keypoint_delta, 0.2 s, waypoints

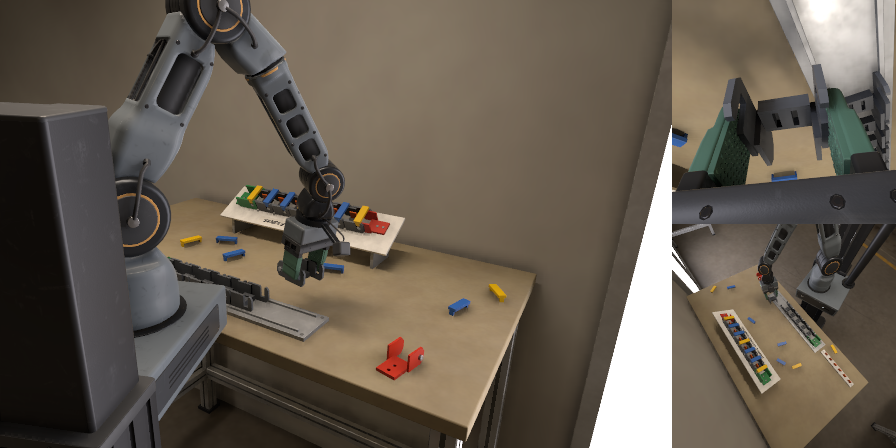R -52 396 886, -17 98 9, -68 -6 -73, 55. Base. Camera 489, 1 33 95, 100 -3 0

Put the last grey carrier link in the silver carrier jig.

R453497486478501489509499489 B500500500
